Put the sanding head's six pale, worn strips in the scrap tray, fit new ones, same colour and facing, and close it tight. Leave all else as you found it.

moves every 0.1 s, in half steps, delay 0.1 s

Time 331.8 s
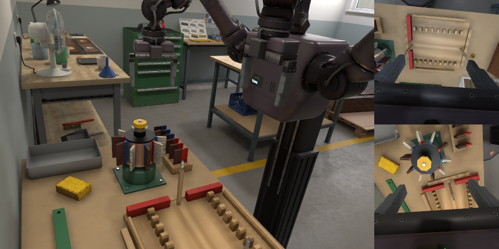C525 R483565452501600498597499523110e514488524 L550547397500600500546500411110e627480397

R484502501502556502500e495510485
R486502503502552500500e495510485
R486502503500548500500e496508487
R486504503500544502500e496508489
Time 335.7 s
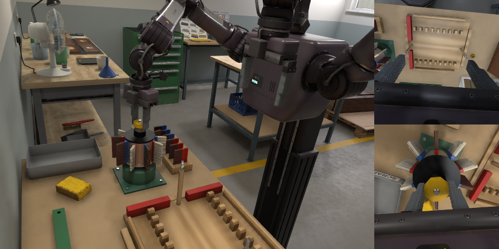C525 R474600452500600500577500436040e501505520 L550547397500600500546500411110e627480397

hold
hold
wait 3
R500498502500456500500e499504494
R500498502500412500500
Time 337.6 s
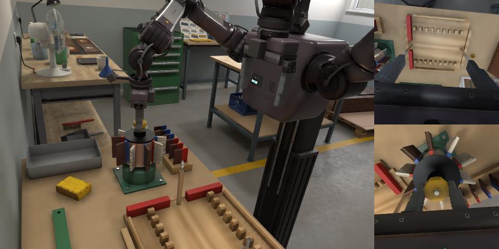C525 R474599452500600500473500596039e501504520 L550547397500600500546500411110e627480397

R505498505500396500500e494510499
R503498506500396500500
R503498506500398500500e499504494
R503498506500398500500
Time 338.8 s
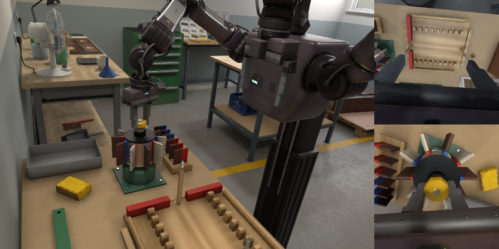C525 R474599452500600500454500411039e502503520 L550547397500600500546500411110e627480397

R499498506500412500500
R499500504500424500500e523476480
R501500504500434500500e546454465
R499500504500460500500
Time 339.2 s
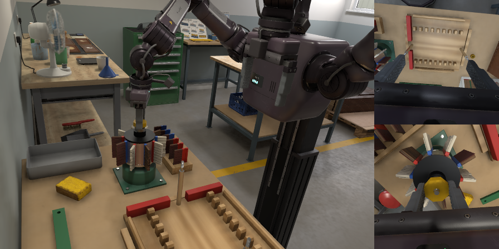C525 R474599452500600500513500401039e508496516 L550547397500600500546500411110e627480397

Re516490485
hold
hold
R499500504500502500511
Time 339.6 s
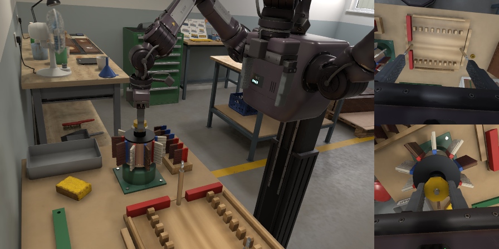C525 R474599452500600500519500402039e510494515 L550547397500600500546500411110e627480397

hold
hold
hold
R503498504500508500500
R505498503500544500500
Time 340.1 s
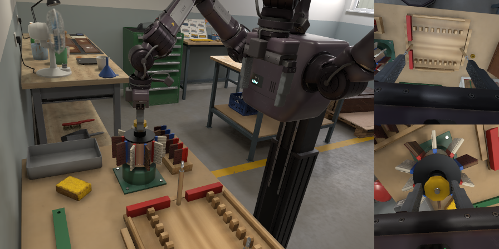C525 R474599452500600500517500401050e510494515 L550547397500600500546500411110e627480397

R502498502500582500500
R500500502500598500500e466536512
R500500502500600500500e457550518
R501498504500600500500
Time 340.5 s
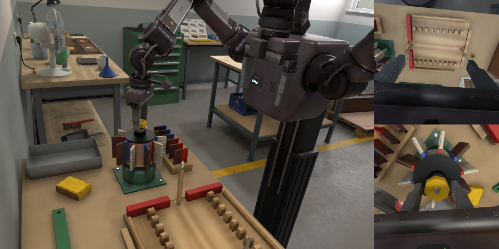C525 R474599452500600500457500410050e504501519 L550547397500600500546500411110e627480397

R501498504500602500500
R503498504500602500500
R504500501500600500500
R502498502500600500500
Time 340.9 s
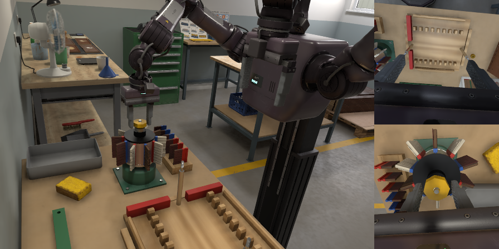C525 R474599452500600500406500467050e499507521 L550547397500600500546500411110e627480397

R500498502500600500500e491518498
R500500502500602500500
R502498502500602500500e495512495
R501500504500600500500e497506494
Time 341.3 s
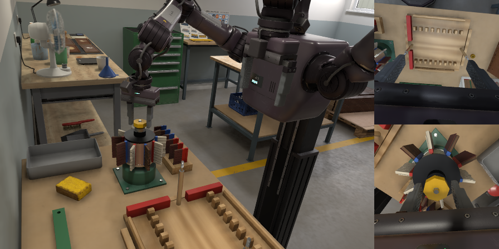C525 R474599452500600500410500543050e497511522 L550547397500600500546500411110e627480397

R502498502500600500500e499504494
R503498504500602500500e503498493
R503498504500602500500
R502498502500602500500e499502496
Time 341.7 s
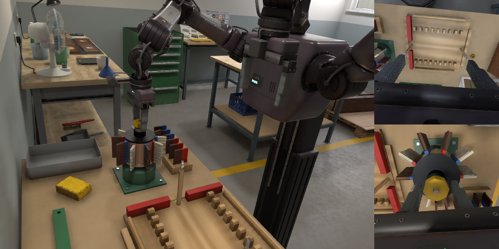C525 R474599452500600500457500590050e498511522 L550547397500600500546500411110e627480397

R500500502500600500500
R500498502500600500500e501500494
R501500504502602500500e504496491
R503498504502602500500e502498491
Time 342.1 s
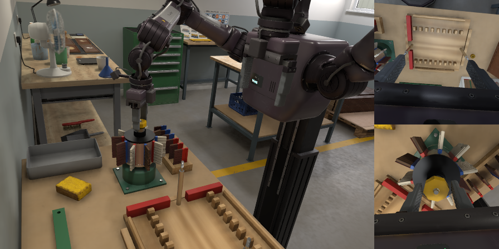C525 R474599452500600500534500594050e497511522 L550547397500600500546500411110e627480397

R502498502500602500500e499504496
R502500502500600500500e499504496
R503500504500600500500e499504496
R501498504500602500500e501500494
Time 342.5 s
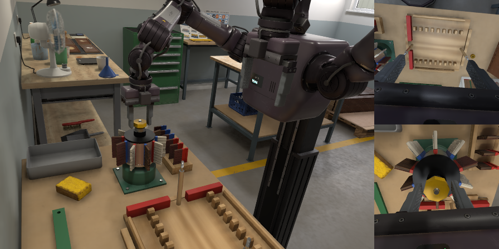C525 R474599452500600500590500543050e497511522 L550547397500600500546500411110e627480397

R500498502500602500500e501500494
R502498502500602500500e499504494
R502500502500594500500e499504496
R501500504500558500500
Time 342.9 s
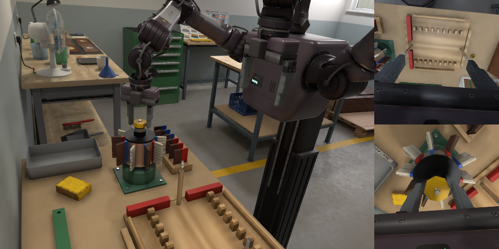C525 R474599452500600500594500466050e497511522 L550547397500600500546500411110e627480397

R503498504
R502498502500502500500
R502498502500500500460
R503498504500500500460
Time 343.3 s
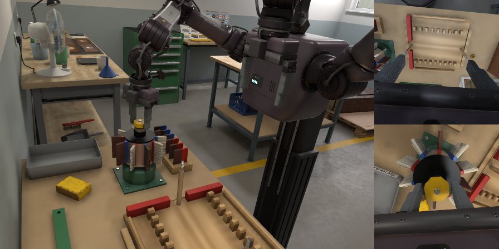C525 R474599452500600500582500443050e497511522 L550547397500600500546500411110e627480397

R501500504500500500460
hold
R501500504500500500460
hold
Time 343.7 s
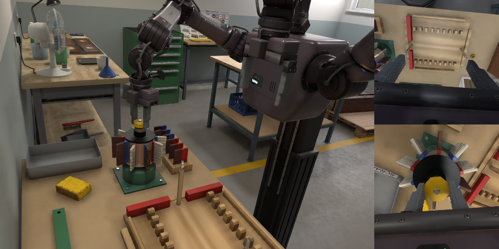C525 R474599452500600500582500443040e497511522 L550547397500600500546500411110e627480397

R500500502500492500500
R500500502500456500500
R500500502500418500500e512480490
R500500502500402500500
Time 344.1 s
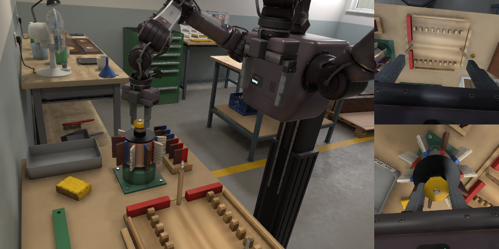C525 R474599452500600500593500464039e498511521 L550547397500600500546500411110e627480397

R500500502500398500500
R502500502498398500500
R502500502498398500500
R503500504500398500500e502500498
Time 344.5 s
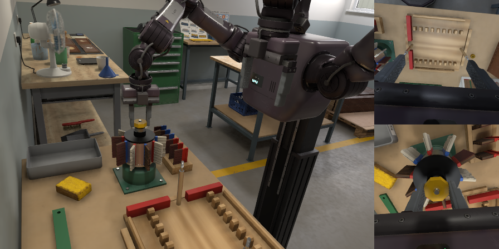C525 R474599452500600500587500549039e501505520 L550547397500600500546500411110e627480397

R503500504500398500500
R503500504500400500500e498504498
R503500504500400500500
R503500504500398498500e498504498
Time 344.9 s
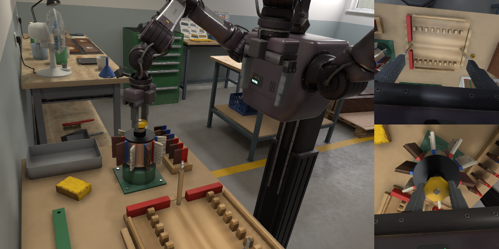C525 R474599452500600500527500596039e501504519 L550547397500600500546500411110e627480397

R503500504500398498500e496510499
R503500504500398498500
R503500506500398498500e499504496
R503500506500400498500e496506499
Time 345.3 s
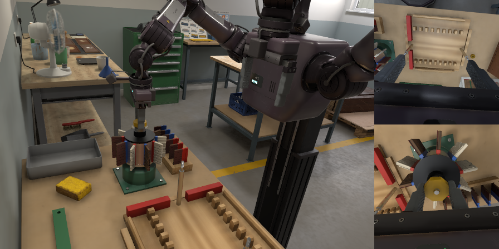C525 R474599452499600500459500591039e502504519 L550547397500600500546500411110e627480397

R503500506500400498500e497504496
R503500506500398498500e497506496
R503500506500398498500
R503500506500398498500e499504494
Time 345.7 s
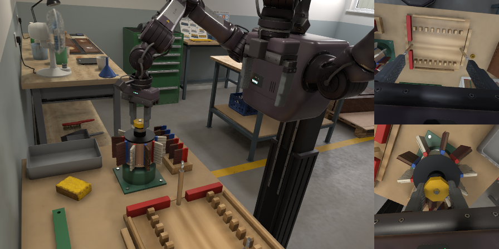C525 R474599452499600500407500536039e501504520 L550547397500600500546500411110e627480397

R503500506502400500500e493512497
R501500506502400500500
R501500506502398500500e499504494
R501500506500398500500
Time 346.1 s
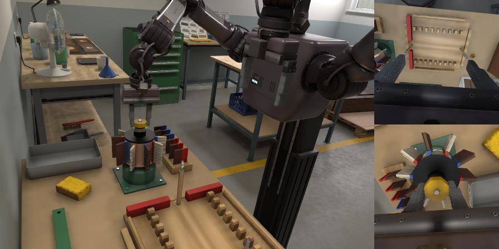C525 R474599452500600500413500451039e501505520 L550547397500600500546500411110e627480397

R501500506502400500500
R501500506502398500500
R501500506500400500500
R501500506500414500500
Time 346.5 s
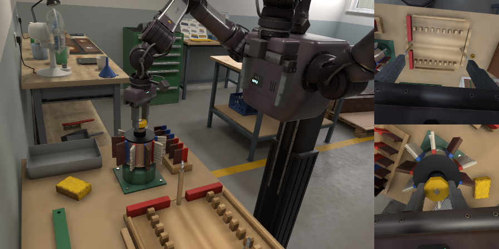C525 R474599452500600500464500407039e503502519 L550547397500600500546500411110e627480397

R501500504500426500500
R501500504500436500500e536470473
R501500504500462500500
Re514490485
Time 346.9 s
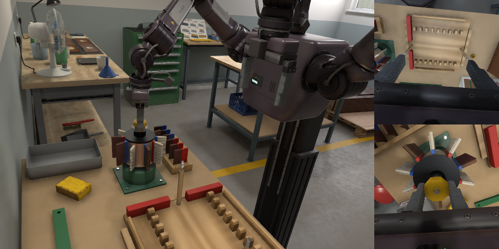C525 R474599452500600500518500402039e510495515 L550547397500600500546500411110e627480397

hold
hold
R501500504500500500511
hold
hold
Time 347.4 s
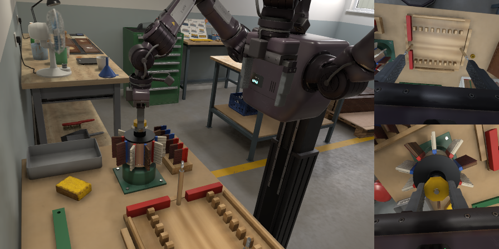C525 R474599452500600500518500402039e511494515 L550547397500600500546500411110e627480397

hold
hold
hold
R500498502500508500500
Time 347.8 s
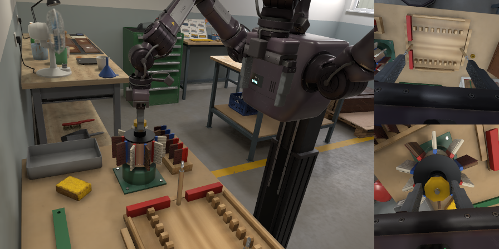C525 R474599452500600500518500402050e511494515 L550547397500600500546500411110e627480397

R500498502500544500500
R502498502500582500500
R502500502500598500500e466536514
R500498502500600502500e457550520
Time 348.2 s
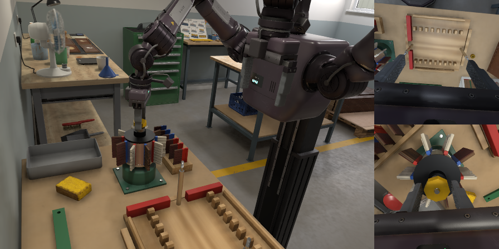C525 R474599452500600500476500403050e506498517 L550547397500600500546500411110e627480397

R499498504500600500500
R501498504500602500500
R503500504500602500500
R503500504500600500500
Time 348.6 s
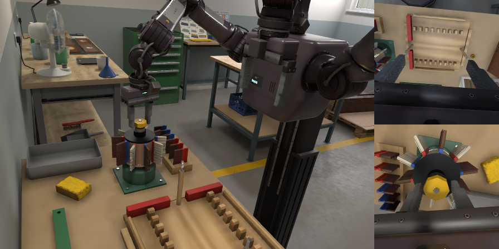C525 R474599452500600500414500449050e500506521 L550547397500600500546500411110e627480397

R500498502500600500500
R502498502500602500500e491518496
R503500504500602500500
R502498502500600500500e495510495
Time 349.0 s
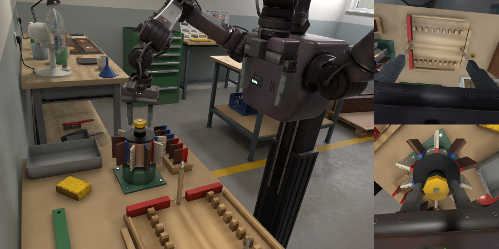C525 R474599452500600500403500524050e498510522 L550547397500600500546500411110e627480397

R500500502500600500500e499504492
R502498502500602500500e499504494
R503498504500602500500e503498493
R501498504500600500500
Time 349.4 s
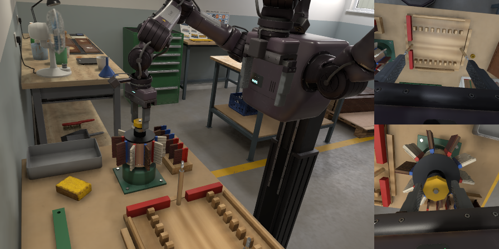C525 R474599452500600500449500586050e498510522 L550547397500600500546500411110e627480397

R502498502500600500500e499504494
R502500502500602500500e502498491
R500500502500602500500e502498491
R502500502500602500500e499504494
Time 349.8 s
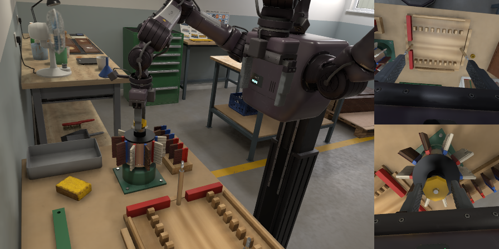C525 R474599452500600500524500597050e498510522 L550547397500600500546500411110e627480397

R503498504500602500500e499504494
R501498504500600500500e499504494
R500498502500600500500e501502492
R502498502500602500500e502500491
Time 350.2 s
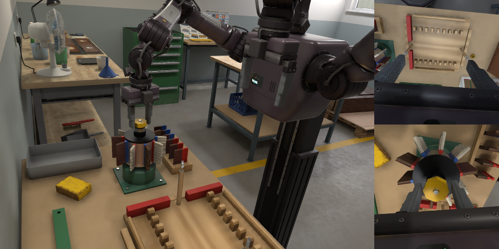C525 R474599452500600500586500552050e497511522 L550547397500600500546500411110e627480397

R503498504500602500500e501502494
R503498504500602500500e499502494
R502500502500602500500e499504494
R502500502500594500500e499506494
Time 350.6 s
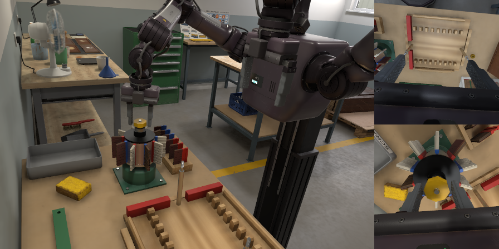C525 R474599452500600500597500475050e498510522 L550547397500600500546500411110e627480397

R501500504500558500500
R501498504
hold
R502498502500500500460
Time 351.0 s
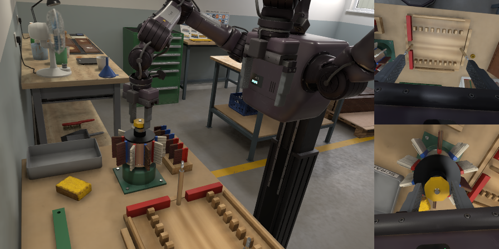C525 R474599452500600500582500443050e497511522 L550547397500600500546500411110e627480397

R502498502500500500460
R502500502500500500460
hold
R501498504500500500460
hold
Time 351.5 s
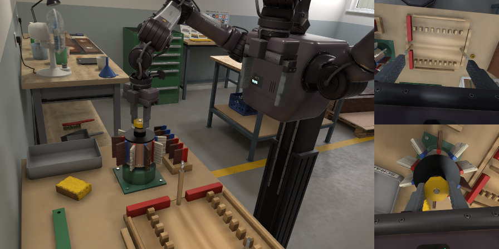C525 R474599452500600500582500443040e497511521 L550547397500600500546500411110e627480397

R501498504500492500500
R501498504500456500500
R501498504500418500500e512480490
R501498504500402500500
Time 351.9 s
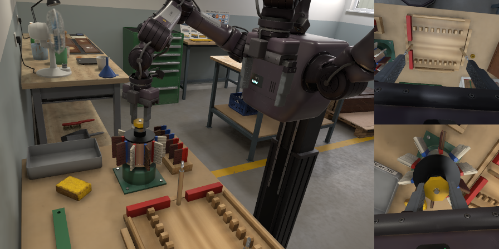C525 R474599452500600500590500456039e498510521 L550547397500600500546500411110e627480397

R501498504500398500500
R503498504500398500500
R503498504500398500500
R503498504500398500500e503498493
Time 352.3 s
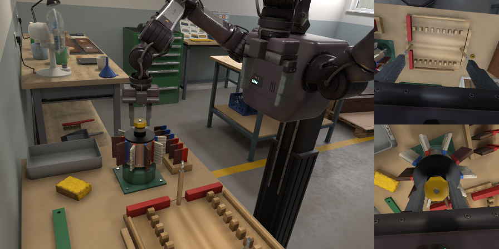C525 R474599452500600500595500531039e501506520 L550547397500600500546500411110e627480397

R503498504500400500500
R503498504500400498500e497506494
R503496504500398500500
R503496504500398500500e499502494
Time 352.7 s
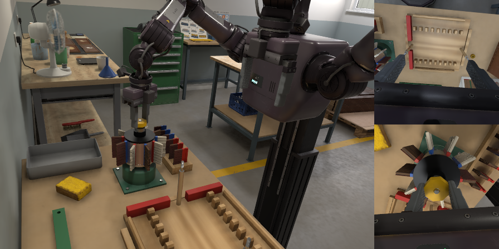C525 R474599452500600500536500593039e501504520 L550547397500600500546500411110e627480397

R503496504500398500500e497506494
R503496504500398500500
R503496506500398500500e501502494
R503496506500400500500e499506494
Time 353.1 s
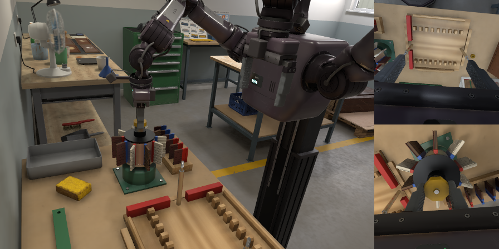C525 R474599452500600500459500591039e501504520 L550547397500600500546500411110e627480397

R503496506500400500500e499504494
R503496506500398500500e499504492
R503496506502398500500
R503496506500400500500e501502492
